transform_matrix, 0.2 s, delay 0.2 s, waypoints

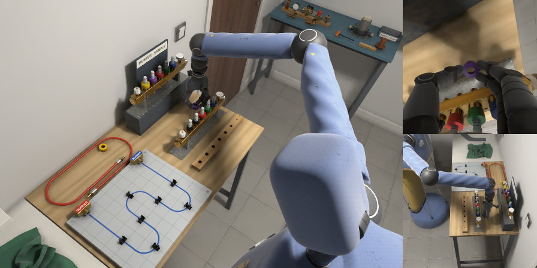R 869 -493 80, 0 0 -100, -24 -97 0, 25, tips 0 -24 175, 15 23 178, -15 23 177. Camera 85 301 1118, 45 -49 -75, -67 -74 9
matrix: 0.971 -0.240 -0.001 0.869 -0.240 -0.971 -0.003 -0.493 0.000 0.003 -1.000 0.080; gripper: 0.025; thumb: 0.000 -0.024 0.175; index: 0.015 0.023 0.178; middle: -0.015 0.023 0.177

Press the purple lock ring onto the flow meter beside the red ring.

matrix: 0.842 -0.539 -0.007 0.854 -0.539 -0.842 -0.002 -0.480 -0.004 0.005 -1.000 0.170; gripper: 0.010; thumb: 0.000 0.011 0.157; index: 0.015 -0.006 0.165; middle: -0.015 -0.007 0.164
